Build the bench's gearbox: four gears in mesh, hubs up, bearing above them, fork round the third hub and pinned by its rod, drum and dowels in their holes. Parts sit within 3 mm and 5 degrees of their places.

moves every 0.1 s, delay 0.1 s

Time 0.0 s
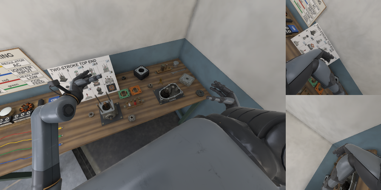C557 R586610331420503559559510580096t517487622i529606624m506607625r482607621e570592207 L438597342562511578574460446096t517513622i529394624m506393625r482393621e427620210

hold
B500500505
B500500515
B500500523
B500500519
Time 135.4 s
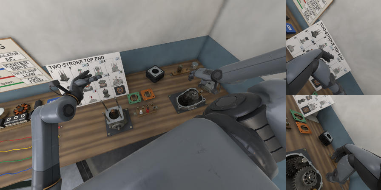C557 R579629362510595528433486573046t517516623i526578624m506578624r487540567e602510286 L438597342562511578574460446096t517513622i529394623m506393625r482393621e427620210

R498499521509493494500
R496499524509492495500
R497501527508491495500
R496501530506490494500
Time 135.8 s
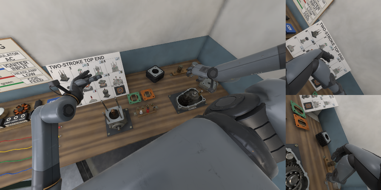C557 R578628372514589543424482562046t517516623i526578624m506578624r487540567e603514291 L438597342562511578574460446096t517513622i529394623m506393625r482393621e427620210

R496502532503489494500
R496503534501489495500
R497503532499490496500
R498502529497491496500
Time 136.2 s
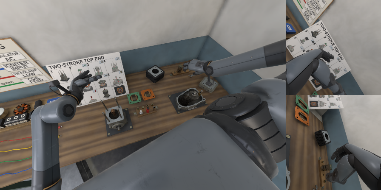C557 R576629386514585550414486548046t517516623i526578624m506578624r487540567e604521297 L438597342562511578574460446096t517513622i529394623m506393625r482393621e427620210

R498503527497492497500
R497504526498493497500
R497504525497493498500
R497506527497492498500
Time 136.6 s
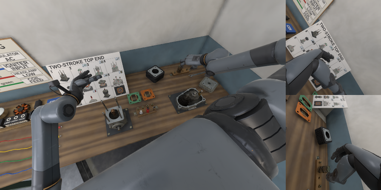C557 R575631398512587548408492537046t517516623i526578624m506578624r487540567e604530303 L438597342562511578574460446096t517513622i529394623m506393625r482393621e427620210

R496510528497492497500
R496513528498492497500
R497514524499493498500
R498513518500495498500
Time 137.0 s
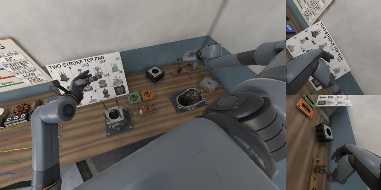C557 R573635410510589545404498526046t517516623i526578624m506578624r487540567e600543312 L438597342562511578574460446096t517513622i529394623m506393625r482393621e427620210

R499511510501497498500
R500508504501498499500
R500504501
R500502500
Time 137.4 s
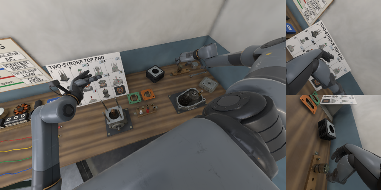C557 R572641415510588546402500521046t517516623i526578624m506578624r487540567e596550317 L438597342562511578574460446096t517513622i529394623m506393625r482393621e427620210

hold
hold
hold
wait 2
R499506499
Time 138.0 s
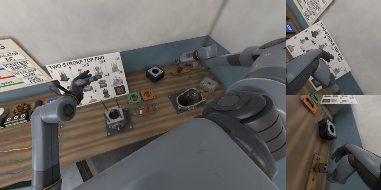C557 R572641415510588546402500521046t517516623i526578624m506578624r487540567e596551317 L438597342562511578574460446096t517513622i529394623m506393625r482393621e427620210

R499512499
R500516502
R501517505
R501515505500499500500
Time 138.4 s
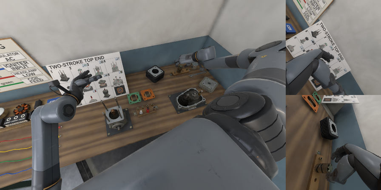C557 R572646415510588546402500521046t517516623i526578624m506578624r487540567e595554318 L438597342562511578574460446096t517513622i529394623m506393625r482393621e427620210

R501512505t500502500i500498500m500497500
R501508504t500505500i500496500m500495500
R500505503i500496500
Rt500504500i500496500m500495500
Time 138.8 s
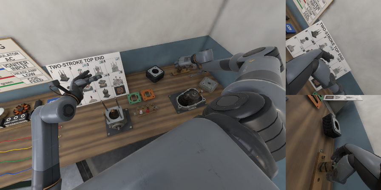C557 R573651417509588546402500520042t517518623i526576624m506576624r487540567e592560320 L438597342562511578574460446096t517513622i529394623m506393625r482393621e427620210

R500501500t500503500i500496500m500495500
R500500500t500503500i500496500m500495500
Rt500503500i500496500m500495500
Rt500499500i500496500m500501500
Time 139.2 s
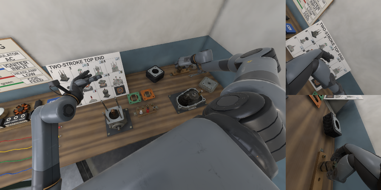C557 R573652418509588546402500520033t517521623i526571624m506570625r487540567e592561320 L438597342562511578574460446096t517513622i529394623m506393625r482393621e427620210

Ri500499500m500501500
Rt501512498i500496499m500494498r500500499
Rt502524494i499491498m500488496r500500497
R500499500t502520496i499493498m500490497
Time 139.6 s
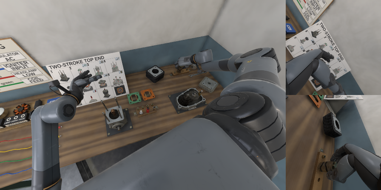C557 R573652418509588546402500520031t517521623i526569624m506569624r487540567e592561320 L438597342562511578574460446096t517513622i529394623m506393625r482393621e427620210

R500494500t501516496m500491497r500500497
R500488500t501519495i499491498m500490497r500500497
R500481500t502522494i499489498m500488496r500500497e504482498
R500476498t502525492i499488497m500487495r500500497
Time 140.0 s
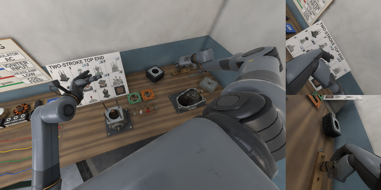C557 R573650418509588546402500520029t517524623i526569624m506569625r487540563e592559320 L438597342562511578574460446096t517513622i529394623m506393625r482393621e427620210

R502474491t502528491i499486496m500485494r500500497
R504476482t503530490
R506479475i499485496m500484494r500501498
R508483469r500501498
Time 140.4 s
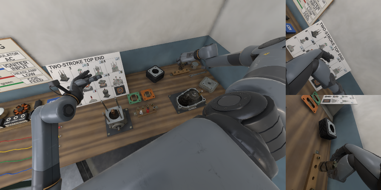C557 R574640414509588546402500520028t517524623i525569625m506569625r487540559e597549316 L438597342562511578574460446096t517513622i529394623m506393625r482393621e427620210

R509485466
R509488464
R510491462r500501499
R510493461
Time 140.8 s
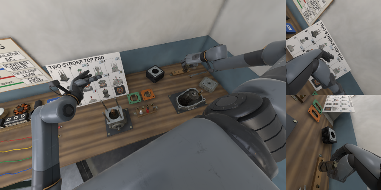C557 R578634400509588546402500520028t517524623i525568625m506568625r487541557e603536306 L438597342562511577574460446096t517513622i529394623m506393625r482393621e427620210

R510495461
R510496461
R510498461499499499500
R510501461
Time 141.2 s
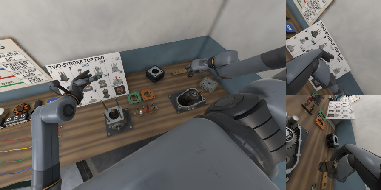C557 R582632384509588546402499520028t517524623i525568625m506568625r486542556e604524298 L438597342562511578574460446096t517513622i529394623m506393625r482393621e427620210

R510505462
R510508465
R507513472
R505518480
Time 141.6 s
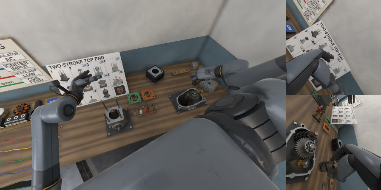C557 R587634368509588546402500519028t517524623i525568625m506568625r486542556e604518292 L438597342562511578574460446096t517513622i529394623m506393625r482393621e427620210

R502517490
R501514496
R500508499
R500503500
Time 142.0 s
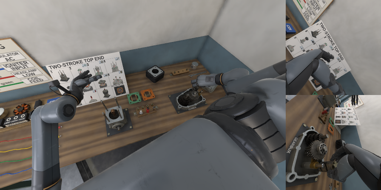C557 R588641362509588546402500519028t517524623i525568625m506568625r486542556e605520294 L438597342562511578574460446096t517513622i529394623m506393625r482393621e427620210

R499500500
hold
hold
hold
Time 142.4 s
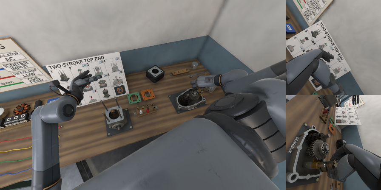C557 R588642362509588546402500519028t517524623i525568625m506568625r486542556e605521294 L438597342562511578574460446096t517513622i529394623m506393625r482393621e427620210

hold
hold
hold
R500498499
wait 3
R499499499500500501500t502529490i499485495
R499501497500500502500
R499503496499500502500
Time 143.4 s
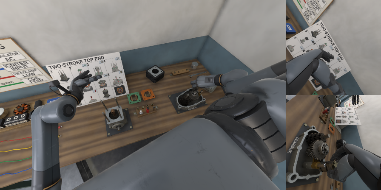C557 R588642362509588546402500519028t517524623i525568625m506568625r486542556e605521294 L438597342562511578574460446096t517513622i529394623m506393625r482393621e427620210

R499504497
R499505499
R500505499
R500504500
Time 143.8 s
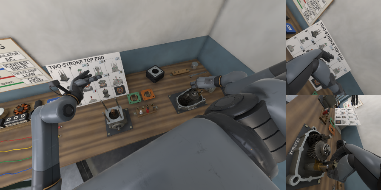C557 R588644361507589545402498519028t516524623i525568624m506568625r486542556e605523295 L438597342562511578574460446096t517513622i529394623m506393625r482393621e427620210

R500504500
R500505499
R500505499
R500504499
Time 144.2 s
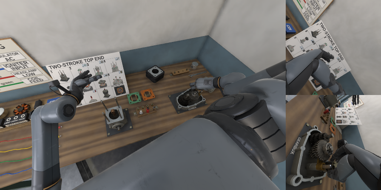C557 R588647361507589545402498519028t516524623i525568624m506568625r486542556e605525296 L438597342562511578574460446096t517513622i529394623m506393625r482393621e427620210

R500503499
hold
hold
R500501500t502520494i499491497m500490496
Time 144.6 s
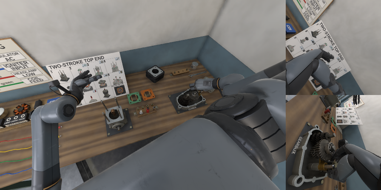C557 R588648361507589545402498519028t516524623i525568624m506568625r486542556e605526297 L438597342562511578574460446096t517513622i529394623m506393625r482393621e427620210

R500500500t500505499i500498499m500497499
Rt500499500i500501500m500501500
Rt500499500i500501500m500501500
Rt500498500i500502500m500502500
Rt500498500i500502500m500502500
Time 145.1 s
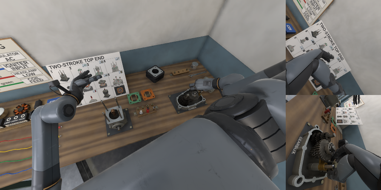C557 R588648361507589545402498519033t516521623i526571624m506571625r486542556e606526297 L438597342562511578574460446096t517513622i529394623m506393625r482393621e427620210

Rt500496500i500505500m500505500r500499502
Rt501497500i500503500m500503500r500499505
R499497500t501499500r500500506
R499491500r500499506
R500483500r500499505
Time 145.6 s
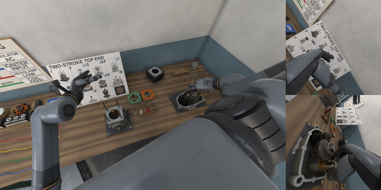C557 R588648361507589545402498519039t517518623i526574624m506575625r487542562e605525297 L438597342562511578574460446096t517513622i529394623m506393625r482393621e427620210

R500475500r500499504
R500471500t500505500i500495500m500494499
R500469500t500510500i499491500e497481483
R500471500t500504500i500496500m500495500
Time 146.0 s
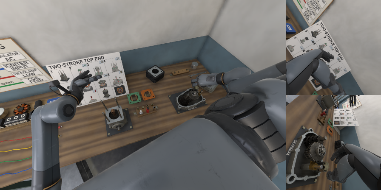C557 R588637361507589545402498519034t517521623i526572624m506572624r487540566e604518293 L438597342562511578574460446096t517513622i529394623m506393625r482393621e427620210

R499476500t500503500i500496500m500496500
R500482500t500503500i500498500m500496500
R500488500t500503500m500497500
R500493500
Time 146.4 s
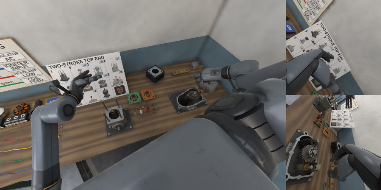C557 R588627361507589545402498519023t517527623i525566624m506566624r487540566e603512287 L438597342562511578574460446096t517513622i529394623m506393625r482393621e427620210

Rt501512497i500494499m500494498r500500498
Rt500502500i500499500m500499500r500500501
Rt501511497i500495499m500494498r500500499
Rt500495502i500503501m500503501r500500501
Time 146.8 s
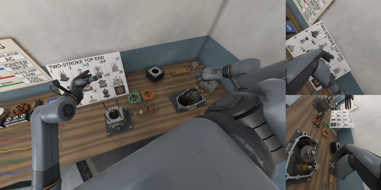C557 R588626361507589545402498519013t517533622i525563624m506563624r487540566e602511286 L438597342562511578574460446096t517513622i529394623m506393625r482393621e427620210

hold
Ri500503501
hold
R500500501
hold
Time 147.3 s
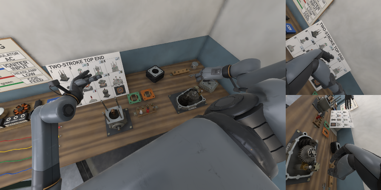C557 R588626361507589545402498519019t517529624i525565625m506565624r487540567e602511286 L438597342562511578574460446096t517513622i529394623m506393625r482393621e427620210

hold
hold
R500501501
R499502506501500499500
R497503516502499497500
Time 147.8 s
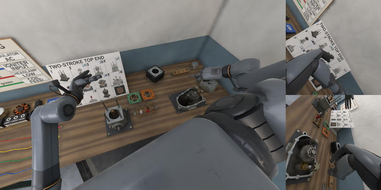C557 R588626362507589545402498519019t517529624i525565625m506565624r487540567e602511287 L438597342562511578574460446096t517513622i529394623m506393625r482393621e427620210

R493505528503499494500
R489507539504499492500e502515519
R485507548505500492500e501519523
R481506553505502492500e501524524
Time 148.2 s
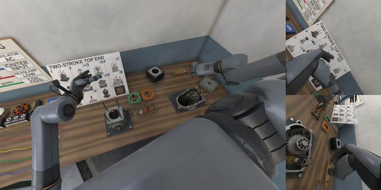C557 R584629376515586550402506518019t517529624i525565625m506565624r487540567e603516292 L438597342562511578574460446096t517513622i529394623m506393625r482393621e427620210

R477503556506503493500e501529523
R477500555506505494500
R477498552505508496500
R480495547503510498500e499534517
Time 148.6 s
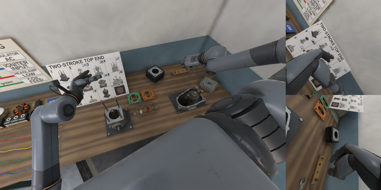C557 R575630400526579555404514525019t517529624i525565625m506565624r487540567e604528302 L438597342562511578574460446096t517513622i529394623m506393625r482393621e427620210

R485495540501511500500e498535515
R492498530499512501500e498534511
R495498523498512502500e497531509
R499500514496510503500e499526505
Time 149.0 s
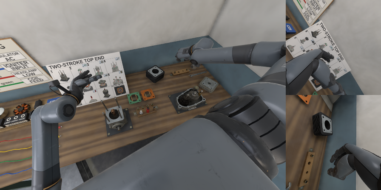C557 R570629415534580550410514541019t517529624i525565625m506565624r487540567e603543308 L438597342562511578574460446096t517513622i529394623m506393625r482393621e427620210

R501500509496508503500e499521502 Le500499500
R502501504497506502500e499514501
R501501502e499507501
R500500501500501501500e500504500
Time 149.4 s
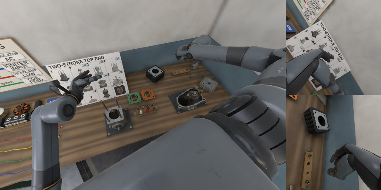C557 R570629418537583541414513550019t517529624i525565625m506565624r487540567e602552310 L438597342562511578574460446096t517513622i529394623m506393625r482393621e427619210

Re500500500
hold
hold
hold
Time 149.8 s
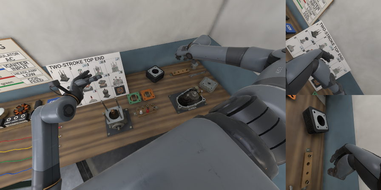C557 R570630419536584541414512550019t517529624i525565625m506565624r487540567e602553310 L438597342562511578574460446096t517513622i529394623m506393625r482393621e427620210

R499498502500501500500
R497495507499503501500e497511503
R495493512498505504500e495521504
R496492515497507506500e492527505
